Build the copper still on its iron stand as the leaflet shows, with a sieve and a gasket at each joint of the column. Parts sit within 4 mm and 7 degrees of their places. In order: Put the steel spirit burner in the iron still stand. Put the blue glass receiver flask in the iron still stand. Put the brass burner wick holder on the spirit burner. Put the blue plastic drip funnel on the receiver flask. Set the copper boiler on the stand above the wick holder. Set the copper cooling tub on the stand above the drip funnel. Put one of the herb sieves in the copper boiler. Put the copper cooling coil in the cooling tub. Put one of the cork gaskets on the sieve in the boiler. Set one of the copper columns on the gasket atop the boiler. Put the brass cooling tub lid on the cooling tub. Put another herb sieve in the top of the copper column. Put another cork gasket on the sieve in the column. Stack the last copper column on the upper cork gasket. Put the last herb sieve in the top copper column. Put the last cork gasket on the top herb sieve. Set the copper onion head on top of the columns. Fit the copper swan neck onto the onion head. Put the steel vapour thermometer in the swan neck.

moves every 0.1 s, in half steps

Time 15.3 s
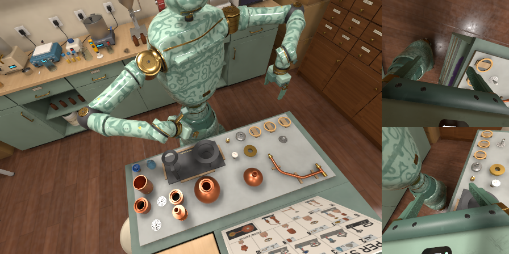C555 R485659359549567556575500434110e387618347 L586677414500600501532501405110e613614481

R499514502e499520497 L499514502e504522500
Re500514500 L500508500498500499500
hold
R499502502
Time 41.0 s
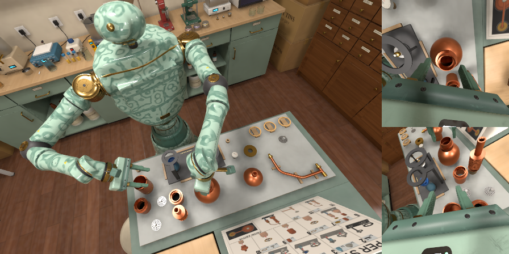C555 R437662301572569506502507400050e329631323 L492672295500600501476501403068e507612365

L497528496
L502514501
L502504501
hold
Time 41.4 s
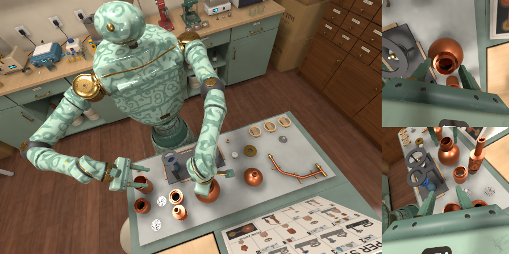C555 R437662301572569506502507400050e329631323 L492676294500600501476501403068e505615365

hold
R499498502500500500530 L499498502500500500462
hold
hold
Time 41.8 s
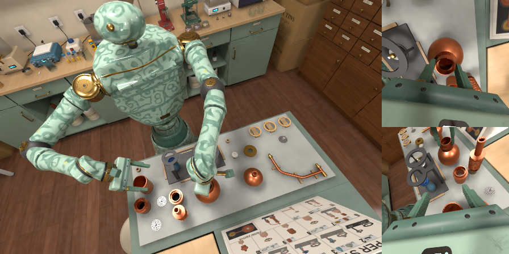C555 R437662301572569506502507400080e329631323 L492676294500600501476501403047e505615365

R500500500
R500500500499500502500
R496504500500500509500 L500488500
R490506501499500518500 L501472503
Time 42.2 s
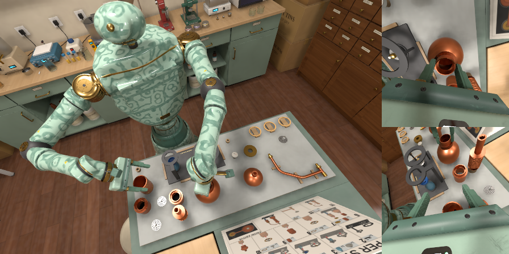C555 R436663301570572506502507400080e330631323 L492675294500600501476501403047e505615365

R486508501497498526500 L504442509
R483510502496498532500 L509418521
R481510501496498537500 L520410543497498501500
R479510500497500539500 L533414564
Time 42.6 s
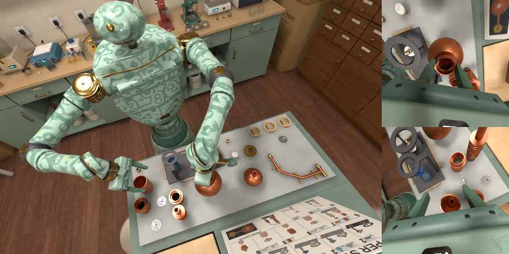C555 R433665300551586505502505400080e334629319 L494660300500600500477500403047e513606368

R479510500497500537500 L545436584
R479510500496498537500 L548458595
R479510500496498537500 L548482602
R478508502497498539500 L549494601e591508580
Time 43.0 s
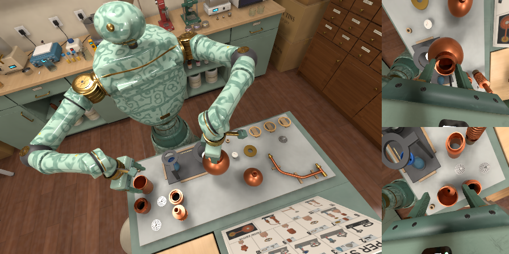C555 R428667300527596503502502400080e342625314 L504654319500600500477500403047e535600382

R478508502497498539500 L544502586e570510568
R479506500496498537500 L532502566
R480506498497500530500 L515500538
R485504498497500521500 L504496514500498500500
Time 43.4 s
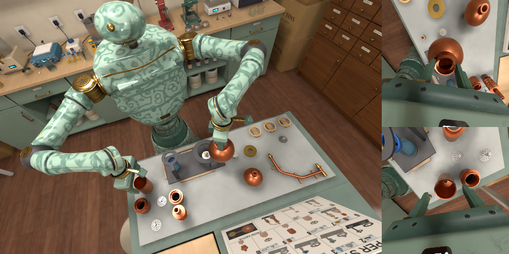C555 R425669300504600501503500400080e350620310 L510654330500600501477500403047e545601393

R491502500498500512500
hold
hold
L475498509
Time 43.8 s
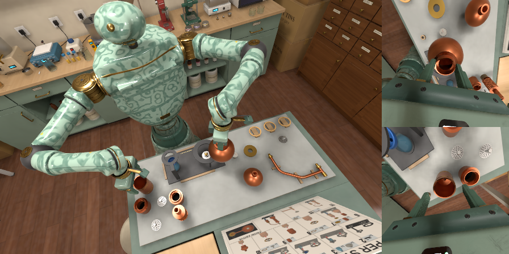C555 R424669300500600500503500400080e351619309 L510654330500600500478500403047e546601394

R499502502 L449500513
R500516504502498501500 L430500518
R499530506502496501500 L430498518
R499538506 L444504515
